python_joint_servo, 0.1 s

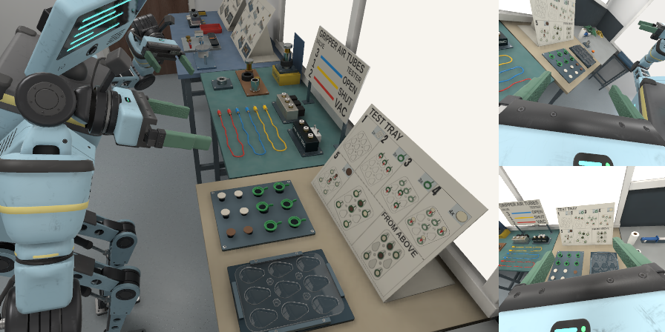R joints 67 82 36 129 -89 95 27, 377 -420 422, 91 9 -40, 13 -99 9, 110. L joints 84 46 -14 138 -83 71 29, 399 112 296, 30 -89 -35, -84 -42 35, 110. Torso joints 330. Base. Camera 328 -919 735, 22 75 -63, 96 -28 0
right.servo_j([1.177, 1.423, 0.633, 2.254, -1.546, 1.665, 0.472])
right.gripper.move(0.110)
left.servo_j([1.464, 0.794, -0.241, 2.412, -1.455, 1.232, 0.512])
left.gripper.move(0.110)
torso.move(0.330)
base.move(0.000, 0.000, 0.000)

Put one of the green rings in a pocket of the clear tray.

right.servo_j([1.177, 1.422, 0.634, 2.254, -1.546, 1.666, 0.472])
left.servo_j([1.465, 0.795, -0.241, 2.413, -1.455, 1.232, 0.514])
base.move(-0.025, -0.001, 0.075)
